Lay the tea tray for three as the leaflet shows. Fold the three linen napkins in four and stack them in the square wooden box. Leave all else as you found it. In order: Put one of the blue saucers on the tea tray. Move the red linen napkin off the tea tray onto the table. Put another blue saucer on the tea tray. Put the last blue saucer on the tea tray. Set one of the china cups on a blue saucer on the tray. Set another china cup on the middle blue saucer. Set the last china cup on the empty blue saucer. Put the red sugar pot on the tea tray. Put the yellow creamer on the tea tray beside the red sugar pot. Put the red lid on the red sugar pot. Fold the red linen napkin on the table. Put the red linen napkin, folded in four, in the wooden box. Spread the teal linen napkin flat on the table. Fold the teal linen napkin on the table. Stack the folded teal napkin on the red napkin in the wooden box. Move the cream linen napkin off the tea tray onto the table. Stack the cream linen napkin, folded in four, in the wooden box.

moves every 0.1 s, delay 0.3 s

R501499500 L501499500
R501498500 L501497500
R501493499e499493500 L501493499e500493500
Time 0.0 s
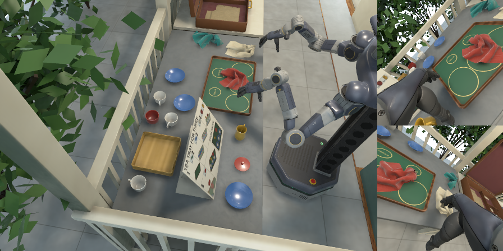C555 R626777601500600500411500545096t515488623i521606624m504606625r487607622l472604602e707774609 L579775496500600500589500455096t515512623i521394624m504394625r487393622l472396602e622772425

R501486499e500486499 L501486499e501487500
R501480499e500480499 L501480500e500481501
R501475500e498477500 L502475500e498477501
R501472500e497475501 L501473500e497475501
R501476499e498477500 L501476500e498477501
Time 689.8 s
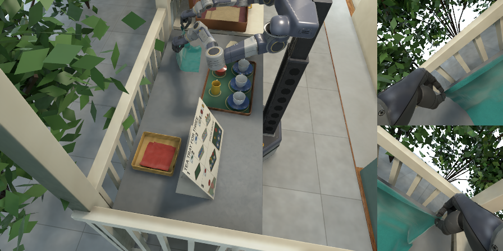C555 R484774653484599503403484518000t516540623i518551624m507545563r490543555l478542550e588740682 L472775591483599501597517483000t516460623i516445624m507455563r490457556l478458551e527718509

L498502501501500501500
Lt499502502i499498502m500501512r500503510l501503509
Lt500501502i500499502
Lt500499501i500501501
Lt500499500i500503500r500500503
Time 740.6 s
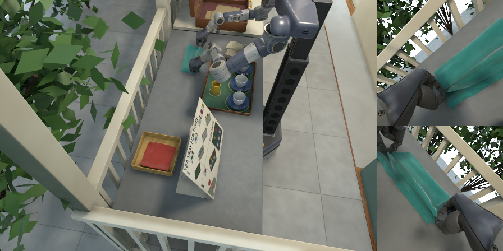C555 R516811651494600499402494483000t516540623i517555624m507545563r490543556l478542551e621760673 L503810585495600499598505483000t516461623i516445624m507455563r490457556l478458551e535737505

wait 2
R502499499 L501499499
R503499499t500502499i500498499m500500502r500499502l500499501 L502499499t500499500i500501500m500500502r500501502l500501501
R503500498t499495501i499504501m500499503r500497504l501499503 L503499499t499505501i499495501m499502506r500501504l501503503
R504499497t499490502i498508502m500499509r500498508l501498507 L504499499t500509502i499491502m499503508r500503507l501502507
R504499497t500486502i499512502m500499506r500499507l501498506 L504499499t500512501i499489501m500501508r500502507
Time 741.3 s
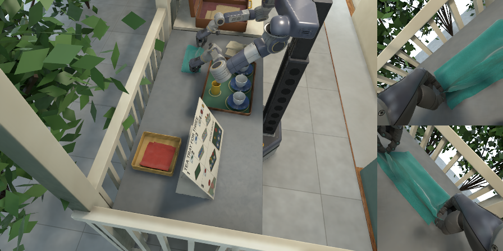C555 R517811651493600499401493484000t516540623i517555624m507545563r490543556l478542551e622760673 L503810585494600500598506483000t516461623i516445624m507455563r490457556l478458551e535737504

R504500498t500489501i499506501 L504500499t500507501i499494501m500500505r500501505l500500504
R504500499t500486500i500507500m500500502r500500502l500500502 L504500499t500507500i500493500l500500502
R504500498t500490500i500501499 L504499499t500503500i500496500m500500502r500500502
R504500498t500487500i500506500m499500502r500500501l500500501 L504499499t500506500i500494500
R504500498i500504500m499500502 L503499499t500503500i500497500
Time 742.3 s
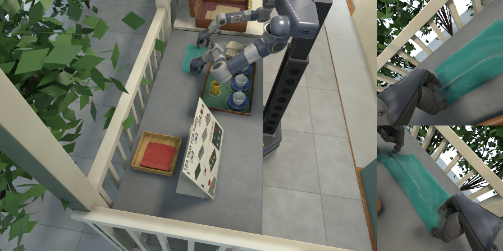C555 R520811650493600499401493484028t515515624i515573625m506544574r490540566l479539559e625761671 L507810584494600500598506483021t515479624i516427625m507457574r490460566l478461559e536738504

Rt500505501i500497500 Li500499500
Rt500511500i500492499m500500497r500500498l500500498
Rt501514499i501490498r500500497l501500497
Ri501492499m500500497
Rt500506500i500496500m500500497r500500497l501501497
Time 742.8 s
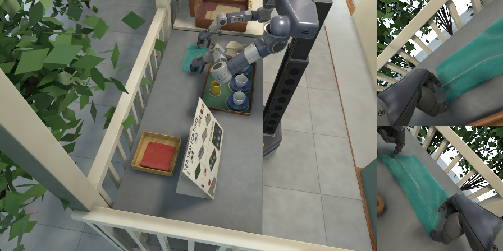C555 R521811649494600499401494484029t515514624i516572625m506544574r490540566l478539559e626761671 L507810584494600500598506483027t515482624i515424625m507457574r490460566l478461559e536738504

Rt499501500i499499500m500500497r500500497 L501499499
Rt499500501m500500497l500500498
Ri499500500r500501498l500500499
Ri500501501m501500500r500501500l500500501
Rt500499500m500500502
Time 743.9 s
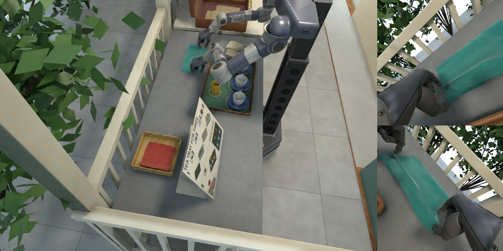C555 R521808649494600499402493483016t515524624i516567625m506543571r491541563l479540557e626760672 L507807584495600500598505482027t515482624i515424625m507457574r490460566l478461559e535736503

R503485498500491499500t500498500i500502500 L494487508499512498500t500503500i500498500
R502488498500489499500t500498500 L494490511499515498500t500502500
R502490499501487499500 L493492513499516498500t500503500i500497500e492483504
R503490498501487499500i500502500 L493493513499516498500t500501500i500498500e492483506
R503490498500488499500i500501500 L493493513499516498500t500504500i500496500e493484506
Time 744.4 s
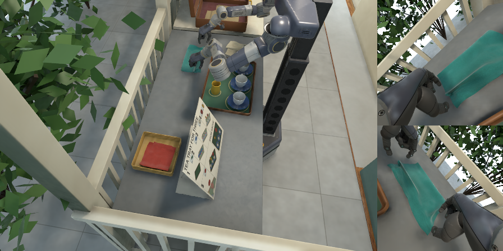C555 R522799649496600499405496468026t515518624i515575625m506543574r491540566l478539560e623753680 L504800588498600498593501463031t515485624i515422625m507457574r490460566l478461559e532729502

R503490498500487499500 L493493513499516498500t500501500i500499500e493483507
R503490498500487499500 L493492512499516498500t500504500i500496500
R503489498500488499500t500499500 L493492512499516497500t500501500i500499500
R503490498501488499500 L493493512499517498500t500504500i500496500
R502490498501487499500i500501500 L493493513499517498500t500502500i500499500
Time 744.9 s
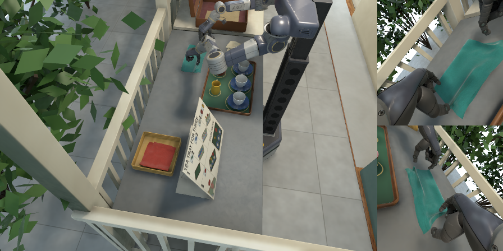C555 R523794649498600499415498448028t515517624i515577625m506543574r491540566l478539560e619746686 L500797595501600496579497439035t515488624i515418625m507457574r490460566l478461559e528719506

R502491497500487499500 L494494513500516499500t500505500i500496500
R503493497500488499500t500499500i500501500 L494496513501516499500t500502500i500499500
R503494497500488500500 L495498513501517500500t500504500i500496500e498502513
R503494497500487500500i500501500 L496498514502517501500t500501500i500498500
R502494497500487500500 L496499514502516501500t500504500i500496500
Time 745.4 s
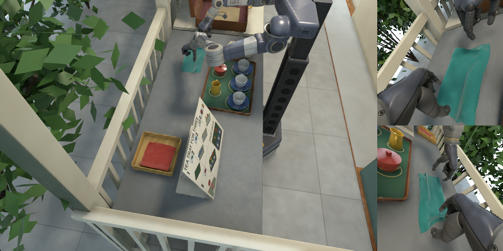C555 R524789648500600500430500429030t515516624i515578625m506543574r491540566l478539560e614742689 L497794602503600493556493418042t515492624i515414625m507457574r490460566l478461559e526715512

R502494497500488500500t500499500i500501500e488492503 L496500514502516500500t500502500i500498500
R503495497500488500500e488491503 L496500514501517500500t500504500i500496500
R503495497500487500500t500498500i500501500 L496500514501517501500t500502500i500498500
R502495497500487500500 L496500514502517501500t500504500i500497500
R502494497500488500500i500501500 L496500514502517500500t500502500
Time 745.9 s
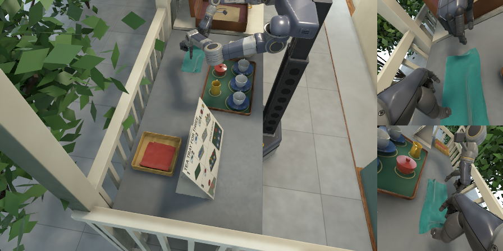C555 R525786646500600500449500414031t515515624i515579625m506543574r491540566l478539560e610738690 L494793611501600495528495404048t515496624i515410625m507457574r490460566l478461559e527720519

R503495497501488500500 L496499513502516501500t500503500i500497500
R503495497501489500500 L496500512502515501500
R502496497500492500500 L497500509501512501500t500502500i500498500
R501497498500494499500 L499499506501508500500
R501498499 L500498503501504500500
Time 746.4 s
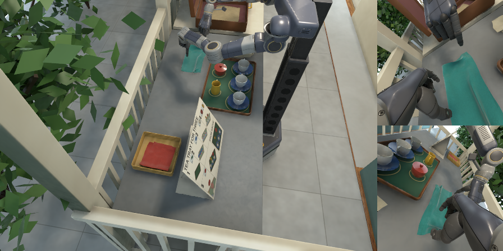C555 R526784645499600500472500404033t515514624i515580625m506543574r491540566l478539560e604736690 L491793620500600499494499400055t515501624i515405625m507457574r490460566l478461559e529726532

R501499498500499500500
hold
L501499498
R501499499
hold
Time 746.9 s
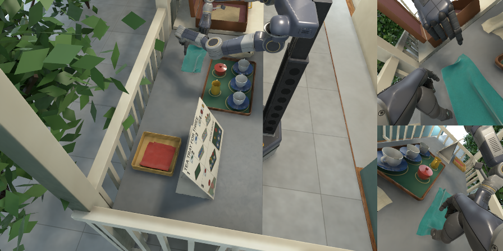C555 R526783645500600500478500402033t515514624i515580625m506543574r491540566l478539560e602735690 L490793622500600500486500401056t515502624i515404625m507457574r490460566l478461559e530726537

R501500499 L501500499
R501506499e498505501 L501506499e499504502
R501514499e498513501 L502514499e499513502
R501519499e498520500 L501519498e500520502
R500519499e498520499 L501519498e500521502
R501515499e498517500 L501515499e500517502
R501507499 L501507499e500509502
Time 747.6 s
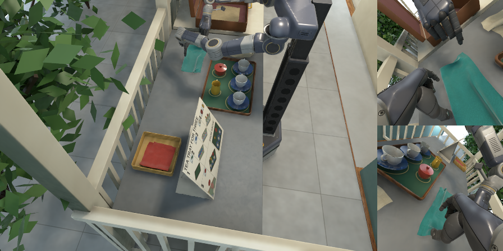C555 R526789645500600500478500403033t515514624i515580625m506543574r491540566l478539560e602741691 L490799622500600500486500401056t515502624i515404625m507457574r490460566l478461559e530731538

R501501499
hold
hold
hold
L502502499500501500500
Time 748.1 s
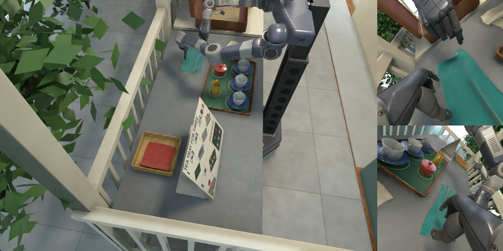C555 R526793645500600500478500403033t515514624i515580625m506543574r491540566l478539560e602745691 L490803622500600500486500401056t515502624i515404625m507457574r490460566l478461559e530735537

L503504499500502500500
L504507498500503500500
L505509498500504500500
L505509498500504500500
L503508499500503501500
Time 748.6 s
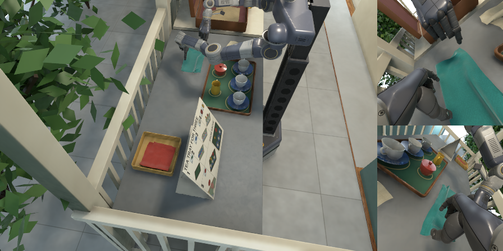C555 R526793645500600500478500403033t515514624i515580625m506543574r491540566l478539560e602745691 L490805622500600500484500401056t515502624i515404625m507457574r490460566l478461559e530736538

L502505499
L502502499500500500500
L501500498
hold
hold
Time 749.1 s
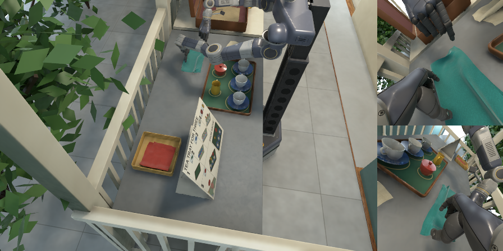C555 R526793645500600500478500403033t515514624i515580625m506543574r491540566l478539560e602745691 L492810622499600499480499402056t515502624i515404625m507457574r490460566l478461559e532738540

L501500499
L501502499
L502502499
L502502499
L501501498
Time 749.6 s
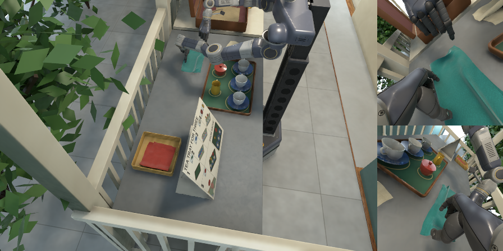C555 R526793645500600500478500403033t515514624i515580625m506543574r491540566l478539560e602745691 L491810622500600499480499402056t515502624i515404625m507457574r490460566l478461559e532739541

hold
hold
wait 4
L501500499
hold
hold
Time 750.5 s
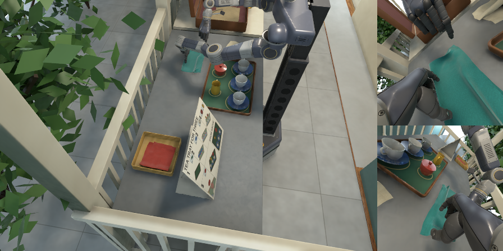C555 R526793645500600500478500403033t515514624i515580625m506543574r491540566l478539560e602745691 L491811622499600499480499402056t515502624i515404625m507457574r490460566l478461559e532739541

hold
hold
Li501500500
L502500499
hold
hold
L501500498
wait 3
Lt501501500
hold
L502501499
hold
Li499500500
hold
hold
Lt500497500i500503500
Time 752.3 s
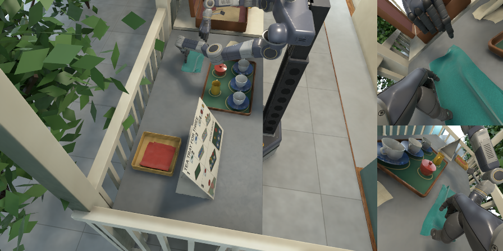C555 R526793645500600500478500403033t515514624i515580625m506543574r491540566l478539560e602745691 L492811622499600500480500402057t515503624i515404625m507457574r490460566l478461559e532739542

L501500500t500493501i500508501m500500498r500499498l500500499
Lt500488501i501512501m500500497r500500497l501500497
L502501500t500489501i501511501m500500497r500500497
L502501500i501509500m500500497r500500497l501499497
Lt501494500i501508500m500500497r500500497l501499498
L501502500t501494499i501507500m500500497r500500497l500500498
L501502500t501493499i501507500m500500497r500500497l500500498
L502502500t500492499i500509499m500500497l500500498
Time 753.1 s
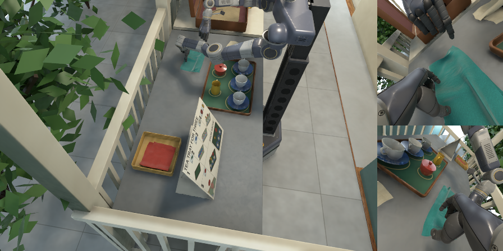C555 R526793645500600500478500403033t515514624i515580625m506543574r491540566l478539560e602745691 L492811623500600500480500402040t515491625i515415626m507457570r490460562l479460555e532739542

Lt500494499m500500497r500499497l500499498
L502502499i500507499r500499498
Lt500497500i500504500m500499499r500499499
L501501500t500500501i500501500m500500502r500500502l500500501
Lt500504500i500497500m500500506r500500504
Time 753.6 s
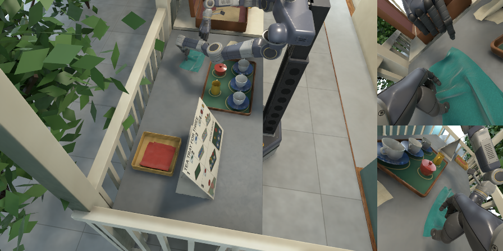C555 R526793645500600500478500403033t515514624i515580625m506543574r491540566l478539560e602745691 L492811624500600500480500402028t515483624i515423625m507457565r490459558l479460553e533739544

Lt500506500i500494500m500501508r500501507l500501504
Lm500500506
Lt500505500i500494501m500500504r500500504
Li500495501l500500502
L502501499t500503500i500495501
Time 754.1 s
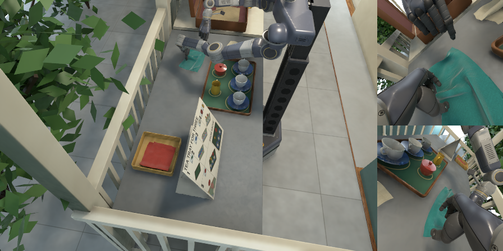C555 R526793645500600500478500403033t515514624i515580625m506543574r491540566l478539560e602745691 L492811624500600500480500402030t515485624i515422625m507457572r490460563l478460555e533739544

Lt500500501l500500502
Lt500499500
hold
Li500499500l501501501
Lt500495500i500505500m500500499r500500499
L502502500t500490499i500510499m500500497r500500497l501500498
L502502501t501490499i501511499
Lt500491499i501511499m500500497r500500497l501500497
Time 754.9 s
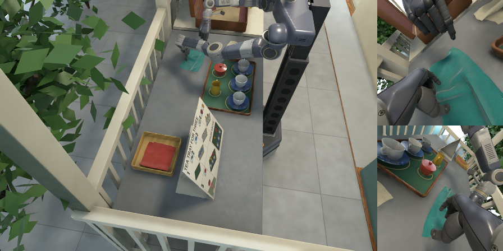C555 R526793645500600500478500403033t515514624i515580625m506543574r491540566l478539560e602745691 L492811624500600500480500402034t515487624i515419626m507457574r490460566l479461559e533739544

L501501499t500492499i501510499m500500497r500500497l501500498
L501501499t500493499i501508499m500500497l501500498
L501501499t500494499i500507499m500500497r500500497l500500498
L502500500t500495500i500505500m500500497l500500498
L502500500t500496500i500505500m500500497r500500497l500500498
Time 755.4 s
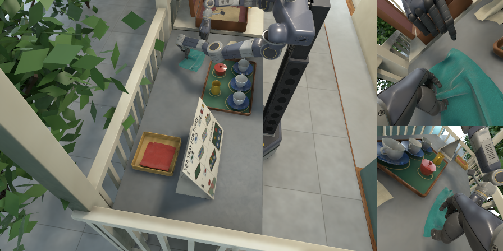C555 R526793645500600500478500403033t515514624i515580625m506543574r491540566l478539560e602745691 L492811626500600500480500402015t515474623i516432624m507457570r490460561l479461556e533739546

L501500500t500496500i500505500m500500497l500499498
L501500500t500496499i500505499r499499498
L502500500m500499498l500499499
L502500500t500496499i501505499l500499499
Lr500499499
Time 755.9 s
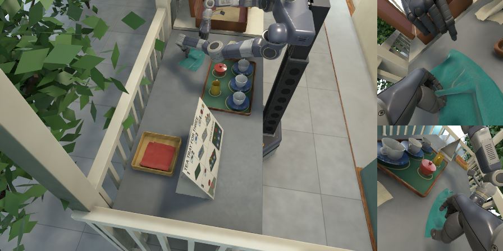C555 R526793645500600500478500403033t515514624i515580625m506543574r491540566l478539560e602745691 L492811627500600500480500402005t516468623i516439624m507457565r491460558l479460552e534739547

L502499500t500497500m500499499l500499499
Lt500497500i500503499r500498499
L501499500t500497500
Lt500497500i500503500
hold
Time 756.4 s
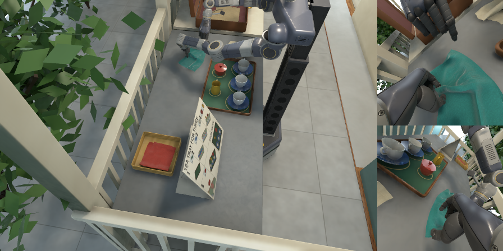C555 R526793645500600500478500403033t515514624i515580625m506543574r491540566l478539560e602745691 L493811627500600499480499402000t516464622i517443623m507455563r490458556l478459551e534739548

Li500501500
Lt500499500m500500501
Lt500501501i500499501m500500502r500500501l501500501
Lt500502501i500498501m500501503r500501503l501501502
Lt499503501i499498501m500501504r500501504l501501503
Lm500501504r500501504l500501503
Lt500498500i500501500m500500504r500501503l500501503
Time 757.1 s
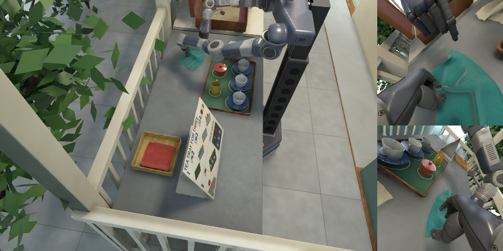C555 R526793645500600500478500403033t515514624i515580625m506543574r491540566l478539560e602745691 L493811628499600499480499402000t516463623i516444624m507455564r490457556l478458551e534739548

Lt501493498i501506498m500500501r499500500l500500501
Lm500499498r500499498l500499498
Lt501494498i501505498m500500497
Lm500500497r500499497
Lm500500497l500499498
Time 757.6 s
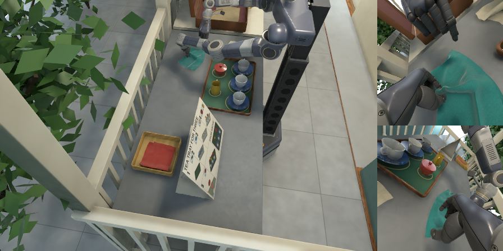C555 R526793645500600500478500403033t515514624i515580625m506543574r491540566l478539560e602745691 L493811628499600499480499402000t516462623i517445623m507456568r490458560l478459555e534739548

Lr500499497
Lm500499498
Rt500498500i500502500
R500501496500499501500
R498503492500499502500i500502500
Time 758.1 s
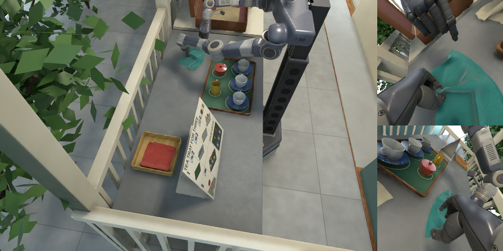C555 R526793645500600500478500403033t515514624i515580625m506543574r491540566l478539560e602745691 L493811627499600499480499402000t516462623i517446623m507456564r490457557l478458552e534739548

R496507486500498504500t500496500i500504500
R494511480500497505500t500498500i500502500
R493513477501498505500t500493500i500507500
R492512475501498505500t500498500i500501500e491507492
R492512476500498504500t500493500i500507500e489505492
